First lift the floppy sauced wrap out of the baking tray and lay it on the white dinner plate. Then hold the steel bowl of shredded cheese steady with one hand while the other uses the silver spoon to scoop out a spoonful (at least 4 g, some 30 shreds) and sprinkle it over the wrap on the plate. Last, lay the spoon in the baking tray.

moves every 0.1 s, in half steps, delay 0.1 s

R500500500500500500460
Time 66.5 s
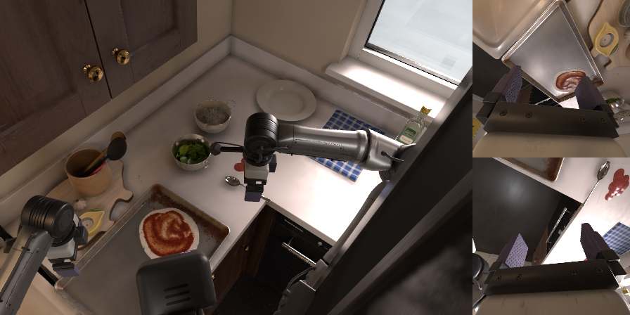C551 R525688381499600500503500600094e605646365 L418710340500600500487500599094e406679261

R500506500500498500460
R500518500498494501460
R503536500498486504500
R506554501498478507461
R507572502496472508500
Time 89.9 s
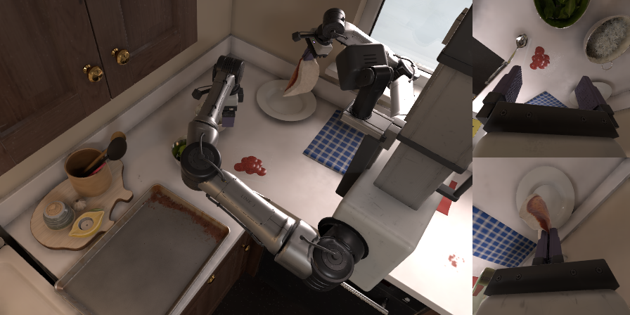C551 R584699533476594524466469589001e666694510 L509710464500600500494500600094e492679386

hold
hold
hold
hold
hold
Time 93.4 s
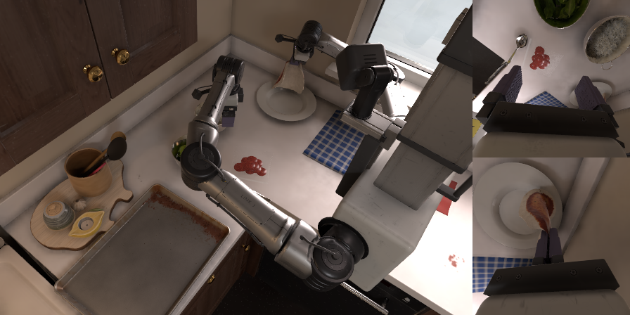C551 R579726556490594532510469595001e657704511 L509710464500600500494500600094e492679386

R496544462498500501500
R497546464496500501500
R496546462
R495546464497500500500
R496546465496500501500
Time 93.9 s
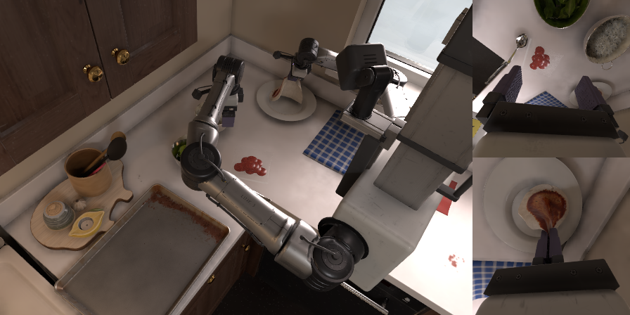C551 R578737547489595530510471595001e661707510 L509710464500600500494500600094e492679386

R497546467494500502500
R497544467493500501500
R500500500500500500500
hold
hold
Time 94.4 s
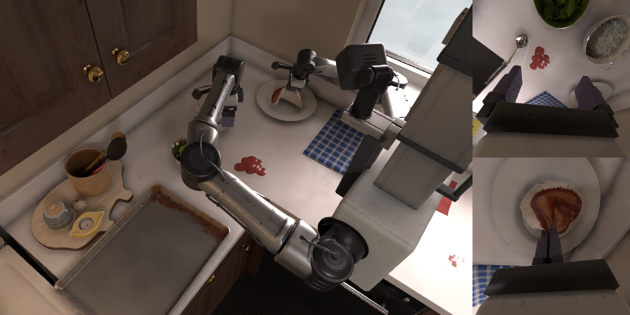C551 R577744541488595528510473596001e662709509 L509710464500600500494500600094e492679385

hold
hold
hold
Re501490502
hold
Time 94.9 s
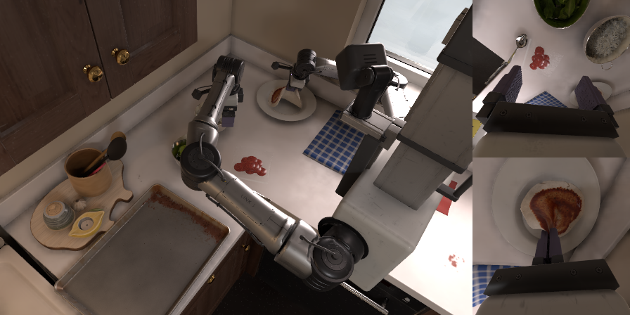C551 R577744541488595528510473596001e662709509 L509710464500600500494500600094e492679386

Re504480502
hold
hold
hold
hold
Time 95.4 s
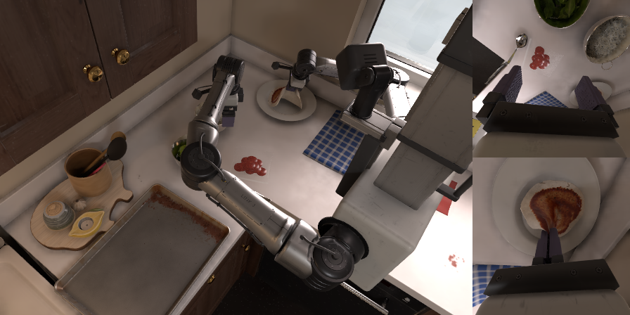C551 R578744541489595528510474596001e662706510 L509710464500600500494500600094e492679386

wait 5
Re500480503
Re502470503
Re502466503
Re504468502
Re500466503
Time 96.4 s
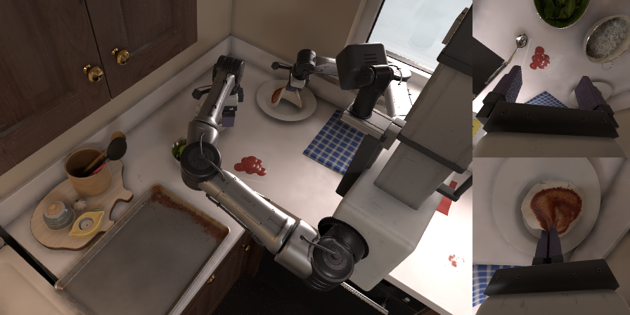C551 R577744541489595528510473596001e663701510 L509710464500600500494500600094e492679386

Re501468502
Re500468503
Re498468501 Le500498500
Re497470500
Re496468501 Le501496502
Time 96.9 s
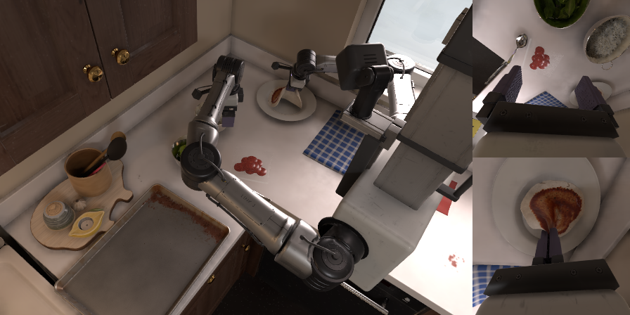C551 R578744541489595528510473596001e662692511 L509710464500600500494500600094e492679386

Re497474500
hold
hold
hold
hold
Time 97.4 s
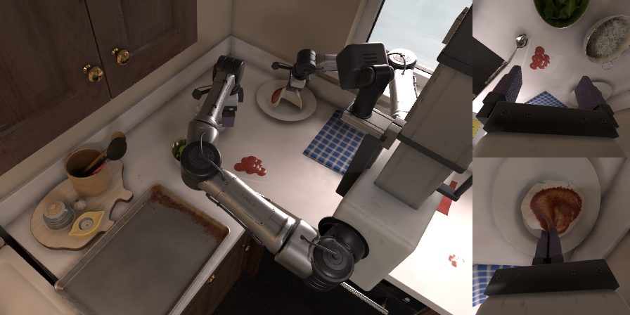C551 R578744541489595528510473596001e662688511 L509710464500600500494500600094e492678385

hold
R499504496500500500531
R499510493497500500500
R497518487496500501500
R498524481496500501500
R499532476494500499500
R498534474493500501500
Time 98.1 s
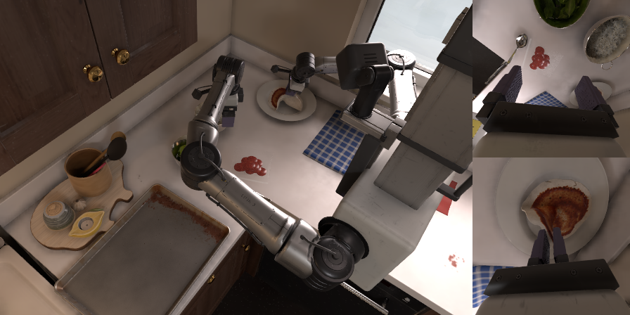C551 R577748538488596525510476597015e662689511 L509710464500600500494500600094e492678385

R496534472493500501500
R496532472493500501500e496504501
R496530475491500502500e496504501
R498528478491500502500e496506501
R500526480492500499500
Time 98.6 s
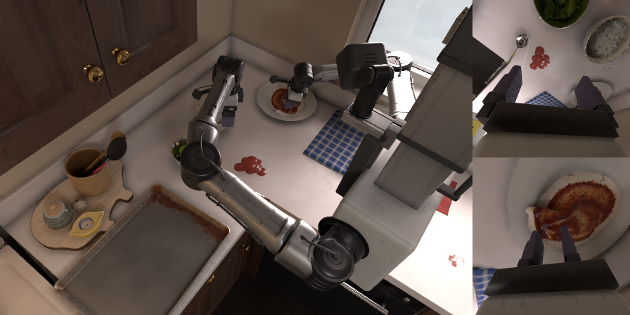C551 R576757531488597519510483598032e660691511 L509710464500600500494500600094e492678385

R499524486493500501500
R498522491494500502500
R501518494496500501500
R500512497497500500500
R499508498497500500500
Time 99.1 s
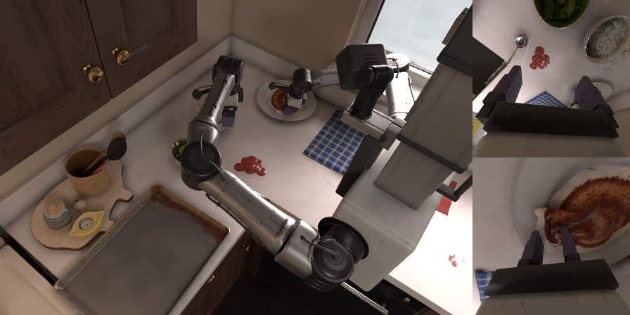C551 R576763528487598513510489599032e659693511 L509710464500600500494500600094e492678385

hold
hold
hold
R499492498
R499484496503500500500
R499474493506500501500
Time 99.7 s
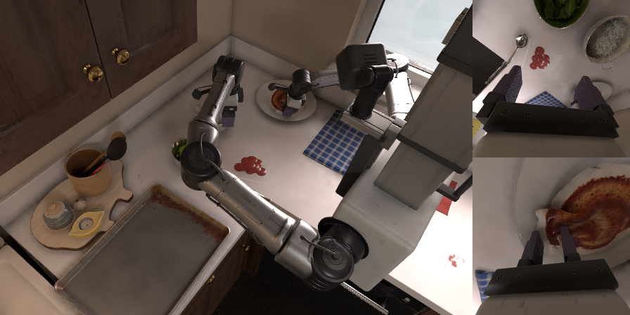C551 R576763527488599511510490599032e659693511 L509710464500600500494500600094e492678385

R497466487506500501500
R492458473506502501500
R485454461504504502500
R477458444502506503500
R471464429501508504500e482482503
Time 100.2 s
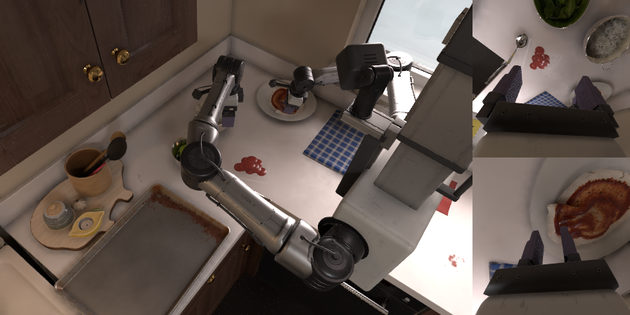C551 R574754522487598516512485598032e660690511 L509710464500600500494500600094e492678385

R465472416501508507500e471484505
R461478407499510508500e456486506
R456482400497512510500
R455484399496512511500
R456486400496512511500
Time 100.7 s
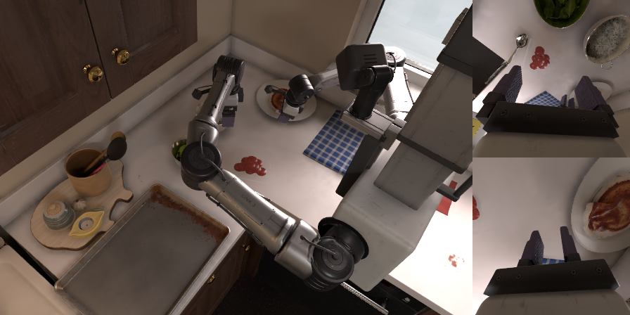C551 R565746498481597518522486597032e651687512 L509710464500600500494500600094e492678385

R456490400495512509500
R456496400496510508500e412494497
R455502399497510510500e407496494
R456508400496512511500e401504486
R456514400496512511500e394512478
